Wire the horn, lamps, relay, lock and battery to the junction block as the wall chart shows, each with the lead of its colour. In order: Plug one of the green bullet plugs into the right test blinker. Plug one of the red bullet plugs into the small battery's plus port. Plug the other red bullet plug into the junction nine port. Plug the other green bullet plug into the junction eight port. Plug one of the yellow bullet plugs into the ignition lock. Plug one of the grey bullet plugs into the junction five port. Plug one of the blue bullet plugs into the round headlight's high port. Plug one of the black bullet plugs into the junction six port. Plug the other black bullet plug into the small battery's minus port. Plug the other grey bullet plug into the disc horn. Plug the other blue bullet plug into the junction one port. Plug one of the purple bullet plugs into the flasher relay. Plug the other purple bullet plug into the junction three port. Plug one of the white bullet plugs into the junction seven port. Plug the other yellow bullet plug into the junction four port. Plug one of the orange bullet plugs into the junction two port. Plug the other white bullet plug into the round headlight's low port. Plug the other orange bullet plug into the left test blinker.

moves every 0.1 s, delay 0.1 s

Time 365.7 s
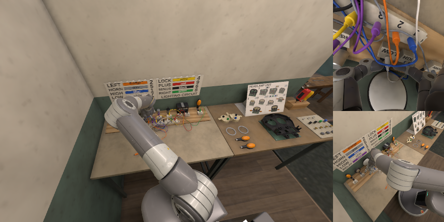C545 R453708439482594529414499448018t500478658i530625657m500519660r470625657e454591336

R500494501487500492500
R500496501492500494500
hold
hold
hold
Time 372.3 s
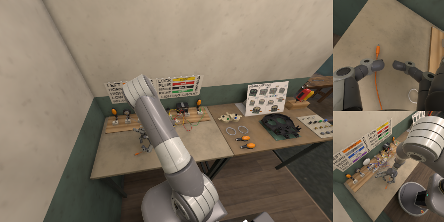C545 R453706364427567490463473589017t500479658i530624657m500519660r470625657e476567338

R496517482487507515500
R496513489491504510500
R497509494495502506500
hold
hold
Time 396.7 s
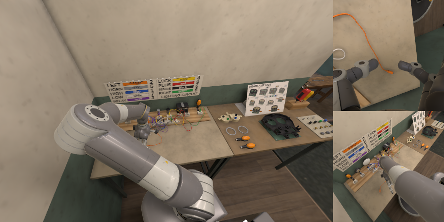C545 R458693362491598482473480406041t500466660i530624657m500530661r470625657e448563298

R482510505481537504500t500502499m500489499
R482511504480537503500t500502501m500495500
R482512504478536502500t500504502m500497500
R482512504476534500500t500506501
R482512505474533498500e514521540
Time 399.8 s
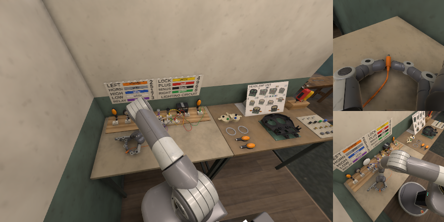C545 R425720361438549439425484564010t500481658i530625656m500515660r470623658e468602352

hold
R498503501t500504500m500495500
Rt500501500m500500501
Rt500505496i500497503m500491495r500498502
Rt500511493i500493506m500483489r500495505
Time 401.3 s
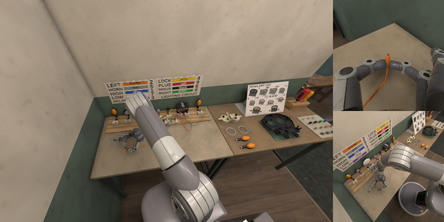C545 R425710361437549440425483564004t500484659i530602673m500511661r470605672e469594350

Rr500496502
hold
Ri500498501r500497501
hold
R498497502502500500500
R496493507507499500500i500499500r500498501
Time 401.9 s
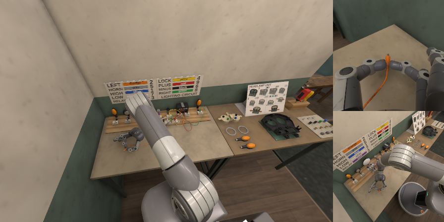C545 R425709361437549440425483564004t500484659i530596676m500511661r470596676e469592349

R490489516515497501500
R482488527524494501500
R476489536529492500500t500509495i500499500m500486492e476483470
R474491539531491499500t500511493m500484490e474488469
R473492541532490498500t500512492m500482488e475491469
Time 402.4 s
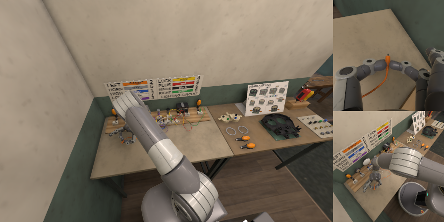C545 R416704376442569457420460544004t500484659i530595676m500511661r470595677e462584340

R473492541533490497500t500514491m500479486e475495469
R473492541533489496500t500515490m500477484e474500468
R473493541532488494500t500517489m500475483
R472493541532487492500
R472493541532487491500
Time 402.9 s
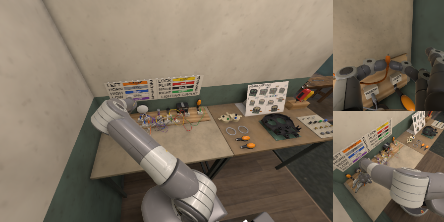C545 R401700400454588493411454497004t500484659i530594676m500511660r470595677e449583325

R472494541531487490500
R473495541530486488500
R474498539528487488500
R477503533525489489500
R483507523519492491500
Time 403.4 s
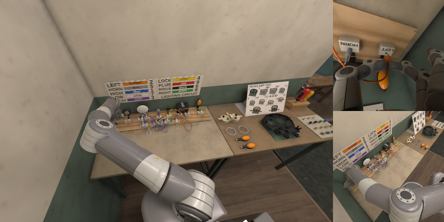C545 R387698423469590532412486455004t500484659i530594676m500511661r470594677e437597314

R491511513512496494500
R497510506507498497500
hold
Rt500516490m500476484
Rt500513492i500498501m500481488r500497501
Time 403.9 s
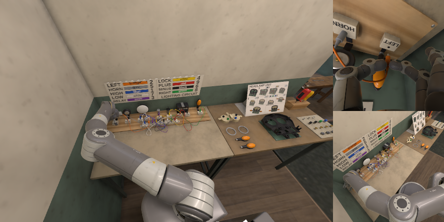C545 R384701428474586544414500448004t500484659i530594676m500511661r470594677e434607311

Rt500509494i500496502m500486492
Ri500498501
Ri500501500r500501500
Rt500509495
R501501500
hold
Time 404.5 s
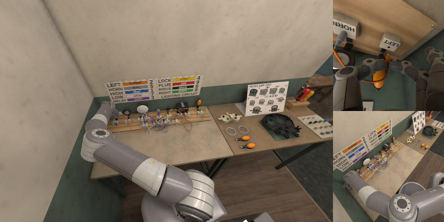C545 R384701428474586544414500449004t500484659i530594677m500511661r470594677e433607311

hold
hold
R499505499502500499500
R499510498504500499500
R499511498503500499500t500510494i500501499m500485492r500501499
R500508500t500509494m500487492
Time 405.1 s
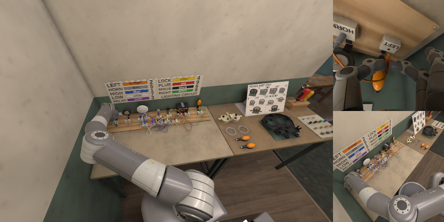C545 R383704428475585546414503449004t500484659i530594677m500511661r470594677e432609309

R501506501
R501505500
R500503500
R500502500
R501502500
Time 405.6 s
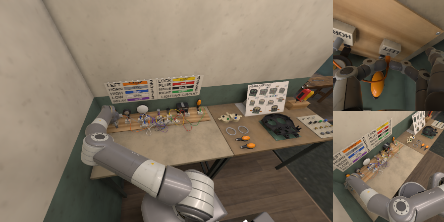C545 R383707428475584547414504449004t500484659i530595676m500511661r470595676e432611309

R500503500
R500504500t500511494m500484491
R501505500t500513493m500482489
R501507500t500514491m500479487
R500508500t500515490m500477485
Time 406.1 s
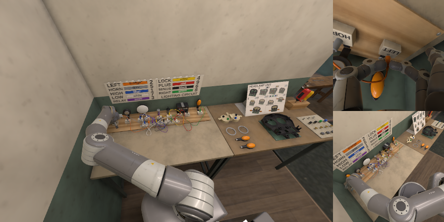C545 R383708428475584548414504449004t500484659i530595676m500511661r470595676e432612309

R500509500t500517489m500475483
R501510500m500474482
R501511499e499508500
R500511499
hold
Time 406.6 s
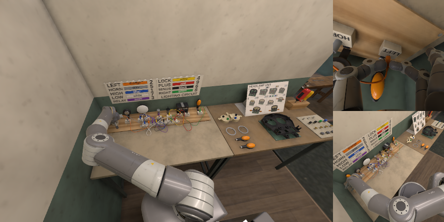C545 R383709428475584548414503449004t500484659i530595676m500511660r470595676e431613310

hold
R500504500
R500501500
R500500500
hold
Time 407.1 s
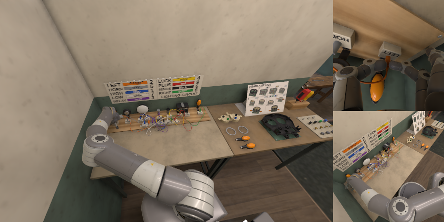C545 R383710428475584547414504449004t500484659i530595676m500511661r470595676e432614309

Ri500499501m500476484r500499500
Rt500513492i500497501m500481488r500497501
Rt500511493i500496502m500484490r500497501
Rt500508495i500505497m500489493r500506497
Rt500501497i500521489m500499497r500517491
Rt500496498i500521488m500506499r500524487
Rt500495499i500522486m500508499r500519489
Rt500495500i500515489m500508501
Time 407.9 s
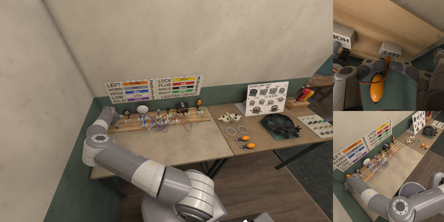C545 R384710428475585547414504449008t500483657i530611667m500514659r470608670e432614309

Ri500511492m500504501r500512491
Rt500499500i500506495r500514489
R497498498r500516488
R498496495m500499500r500517486
R500492491r500518485
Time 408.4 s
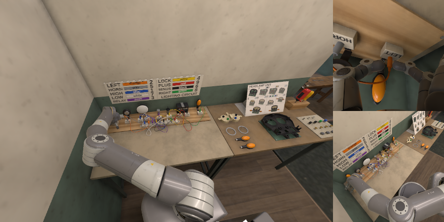C545 R384710428476585547414504449017t500479658i530624658m500519660r470613667e432614309

R505483487500498501500r500518484
R511474485500498500500r500518483
R523467486499497499500
R534464490498497499500r500512487
R543466496497497499500r500498502
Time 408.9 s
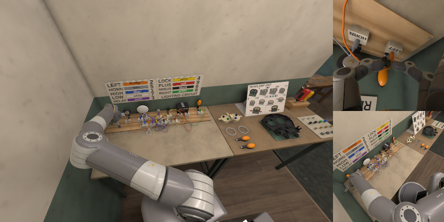C545 R393698422475585546416504446016t500479658i530623658m500518660r470632650e432601303

R547470499496496498500r500493507
R549474500496495498500r500491510e515469505
R551479500497495498500
R553486500497495497500
R554491501496495497500
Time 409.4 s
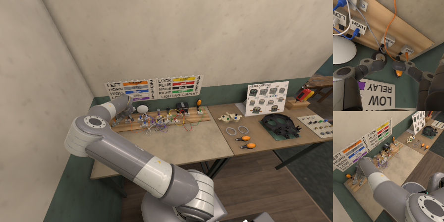C545 R419683421473588540421504439016t500479658i530623658m500518660r470625657e439581304

R555498501496495498500
R555505501496494498500
R553511501497494499500e514497524
R552517501497495499500
R549523501497495498500
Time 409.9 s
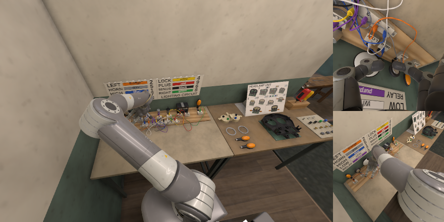C545 R449686421472591532428502430016t500479658i530623658m500518660r470623658e449573314

R545527502497496498500
R537530504497497499500
R526529504498497500500
R513523504499498500500
R503515504500499499500
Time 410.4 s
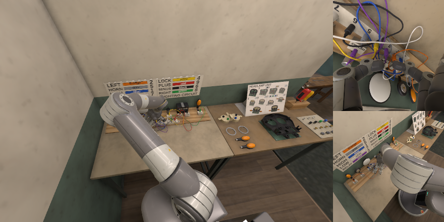C545 R469701422472593525434500425016t500479658i530623658m500518660r470623658e456579330

R499507502
R499503500500500500500
hold
hold
hold
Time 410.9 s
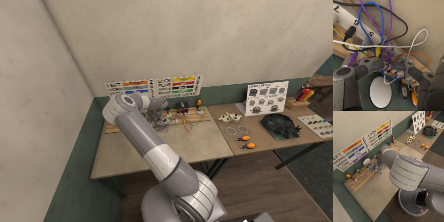C545 R469703423472593525435501424016t500479658i530623658m500518660r470623658e456582332

R498508499e497508502
R497515500499500501500t500501501
R495516501
R495514502
R496512501
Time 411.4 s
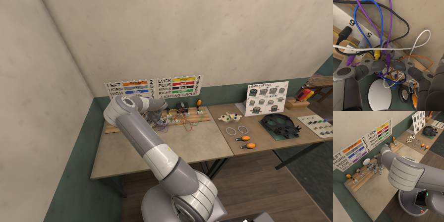C545 R468707425472593525435500424015t500480657i530623658m500518660r470623658e455585334

R496510501t500502502m500496500
R497507501499501501500t500503501m500495500
Rt500498501m500495500
Rm500495500
Rt500502499i500501499m500495497r500501499
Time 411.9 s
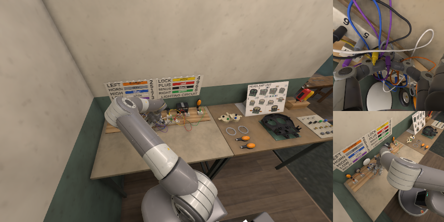C545 R467710425472593524434500425010t500481658i530623658m500515660r470623658e455588335

Rt500510496i500498502m500487492r500498502
R501501499t500516492i500494505m500479486r500494505
Rt500516491i500491507m500477485r500491507
Ri500491507r500491507
R500502499t500515492i500494505r500494505
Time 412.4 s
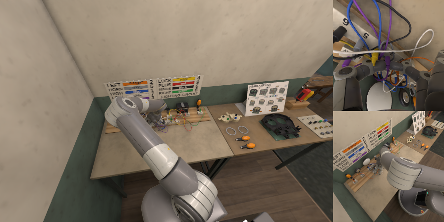C545 R467710425472593524434500425006t500483657i530614666m500512659r470614666e455588335

R500503499i500497502r500497502
R500505498
R500507498i500498501r500498501
R500508498i500497502r500497502
R500508498
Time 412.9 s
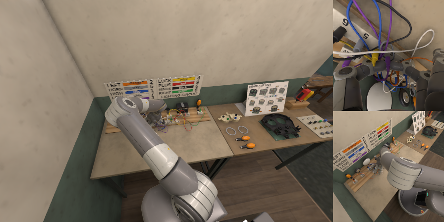C545 R467711425471593525434500425006t500483656i530608670m500512659r470608670e455588336

R500510498i500496502r500496502
R500511498i500499501r500499501
R500511498
R500510498i500498501r500499501
R500506498i500502499r500502499
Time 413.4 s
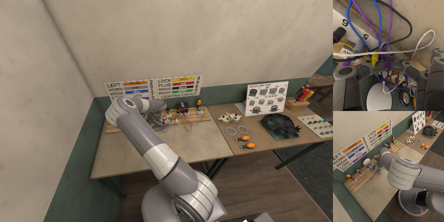C545 R467711426471593525434500425006t500484656i530606672m500513658r470606672e455588336

R500503498
R500502498
hold
hold
R500500500500500500500
hold
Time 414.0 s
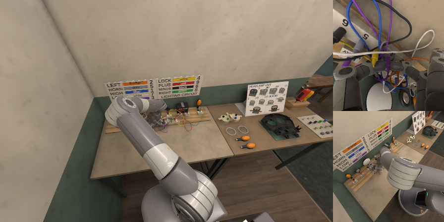C545 R467711425472593525434500425006t500484657i530606672m500513659r470606672e455588335

hold
hold
R500500500500500500500
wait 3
Rm500477486
Rt500510495i500505496m500484491r500505496
Rt500501499i500510493m500497498r500510493
Rt500496501i500517487m500505501r500517487
Rt500495501i500516487m500506501
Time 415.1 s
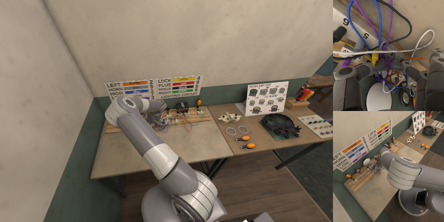C545 R467711425472593524435500424006t500483657i530607671m500513659r470607671e455588335

Ri500509492m500506501r500509492
Rt500496501i500505496r500505495
Rm500501500
R501499500i500508493m500499500
R502496498i500505496
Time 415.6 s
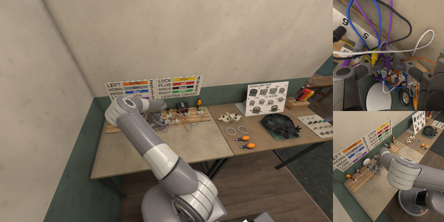C545 R467711425472593524435500424018t500479657i530620661m500520660r470623658e455588335

R503491497t500499501
R505480499499501500500
R508470503499502500500t500501500
R515468509497507499500
R520473515495514497500t500502500
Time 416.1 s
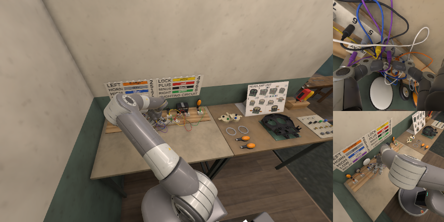C545 R469702425472593524433499425018t500477659i530625657m500518660r470624657e457582333

R522490522493523496500t500502499
R522506526493528495500e498525514
R518515526494524495500
R511519522496518496500
R505517516499511498500
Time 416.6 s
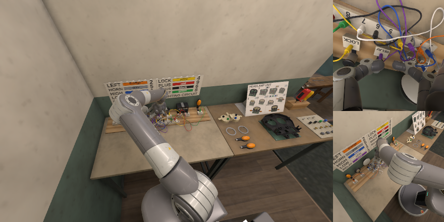C545 R481699436488597521409498458016t500479658i530625657m500518660r470624657e459588339

R500512509500505499500
R499506504
hold
Ri500499501
hold
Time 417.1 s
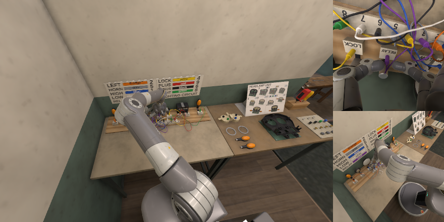C545 R482705441492598520405499468016t500479658i530626656m500518660r470624657e459595343

R499501500
R499506503501499499500i500498502
R499511505502499499500
R499513505i500497502
R499512505i500496503
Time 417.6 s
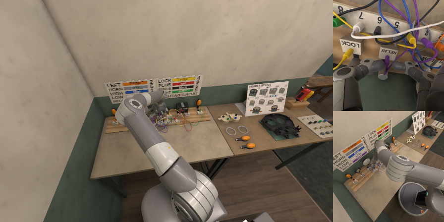C545 R482707443492597521406499467016t500479658i530627655m500518660r470625657e459596343

R499509505i500495504
R499507504
Rt500504500i500496504m500496500
Rt500505500i500497503m500495500
Rt500501500m500495500
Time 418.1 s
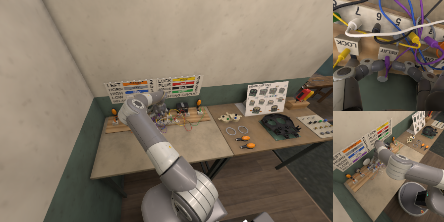C545 R481709445490597521406498466013t500481658i530628653m500517660r470626656e461599346

Rt500498500m500495500
Rt500499500m500499500
Rt500506497i500495505m500491495r500497503
Rt500513494i500492507m500482489r500494505
Rt500516491m500477484r500493506
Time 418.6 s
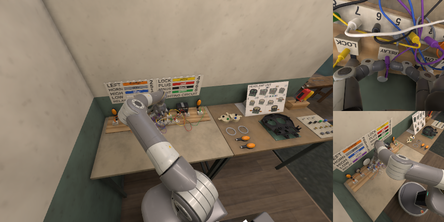C545 R481709445490597521406498466007t500482657i530629653m500512659r470625656e461599346

R500504501t500516491i500493507m500477485r500493506
R500506501i500492507r500492506
R500507501i500493506r500492506
R500509500t500516491r500492506
R500511500i500493506r500492506
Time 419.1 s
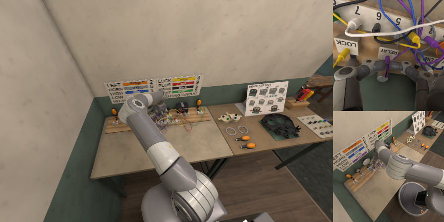C545 R481709445490597521406497466005t500483657i530626655m500512659r470620660e461599346

hold
R500512500
R500514501
R500515500
hold
hold
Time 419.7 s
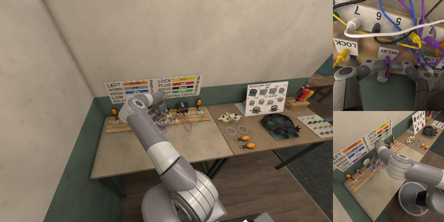C545 R481710446489597521406497466005t500483657i530626655m500512659r470620660e461599347

R500511500
R500507500
hold
R500507500
hold
hold
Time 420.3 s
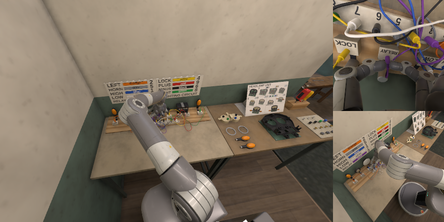C545 R481710445489597521406497466005t500483658i530626655m500512660r470620660e461599346

R499504500
R499502500i500495504m500476485r500495504
Rt500511493m500483489r500496503
Rt500503497i500498502m500496496r500501499
Rt500497500m500506500r500504497
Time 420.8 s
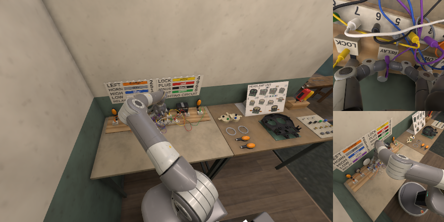C545 R481709445490597521406497467005t500483658i530625656m500511660r470619661e461598346

Rt500496500i500499501m500508500r500504497
Rt500496500m500508501r500503498
Rt500496500i500497503r500503498
Rt500499500i500499501
R500502500i500496504
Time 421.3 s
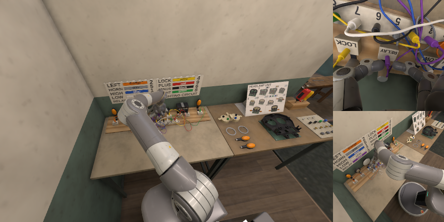C545 R481709445491597521406498467017t500479658i530628654m500519660r470626656e461599346

R501499497i500495505
R503495494i500494506m500500501r500499501
R509485493i500494506m500499500r500499501
R516473494
R526465490501498499500r500499501
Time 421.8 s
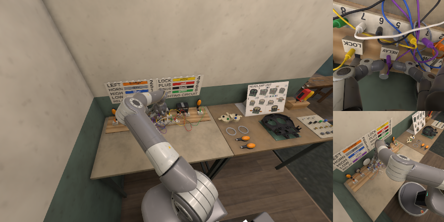C545 R484704442492597522406500467017t500479658i530624658m500519660r470626656e460595343

R533462484501496500500t500496500m500504500
R537467477501495501500t500487500i500502498m500513500e509469491
R540474473501495502500t500482504i500503497m500521508e511472492
R542480471501494502500t500481513m500521516
R544484470501493501500t500484515
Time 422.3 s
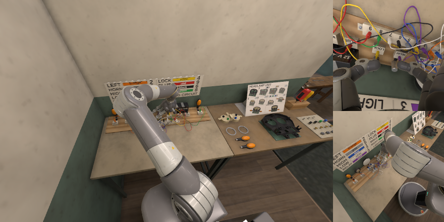C545 R503687431489596524409499459044t500467660i530623658m500534665r470625657e464579338

R545488469501493501500t500489512m500508509
R544491469501493502500m500502503
R544493469501493502500m500501501e522485504
R545495468501493501500e522488506
R545496468502493501500e525489507
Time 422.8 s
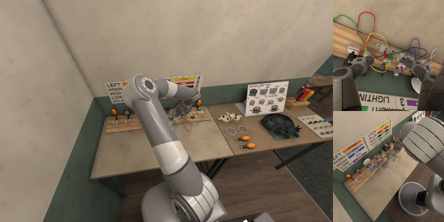C545 R528681413482595525415498447070t500452675i530624657m500546677r470625657e476566338

R545496468502494502500t500501499e528491509
R545497468502494502500t500500499
R545497468502493501500
R545496468502493501500
R545495469502493502500
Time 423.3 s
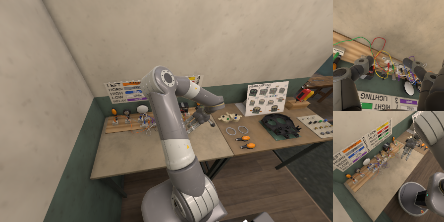C545 R553679395476593527424499436070t500452674i530624657m500546677r470625657e492561343

R545495468502494502500e537500511
R544495469502494501500
R538495472502494501500
R532495477502495501500
R523496484501496501500
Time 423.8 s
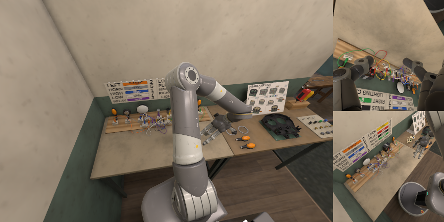C545 R576676378470591528432500427070t500452674i530624657m500546677r470625657e513560347

R514497490501497500500
R506499495
hold
R500500500
hold
R499500501t500504495m500496494
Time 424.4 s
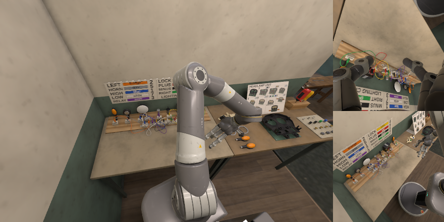C545 R582675374468591528435501424070t500452674i530624657m500546677r470625657e520560348

R492501503499500500500t500509490m500488483
R483503507499500499500t500512484m500489484
R469506513499499498500t500511488m500490490e469501499
R458507518498499497500t500507492m500490497
R452509521497499497500m500488499
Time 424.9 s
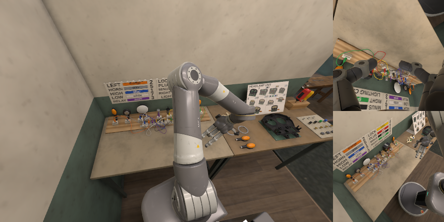C545 R574676378469591527435501424045t500464661i530624657m500533661r470625657e512560348

R451509521497499497500t500502500m500488500
R452509520498499497500t500504502m500495500
R451509521498498497500t500506501m500496500e460505488
R450508521498498497500t500506501e462507487
R450508522498499497500t500505500e465507486
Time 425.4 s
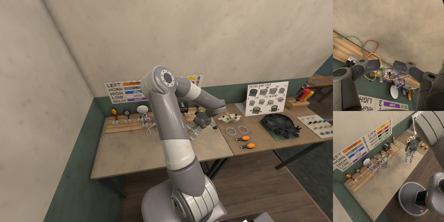C545 R547682390475594522437501422026t500471658i530624657m500520660r470625657e489561342

R451509521498499498500t500504500e468508487
R451509521498499498500t500505500
R451509521498498497500t500500499
R451509521498498497500t500502498i500498502m500495498r500498501
R451509521498499497500t500502500i500501500m500500501r500499500
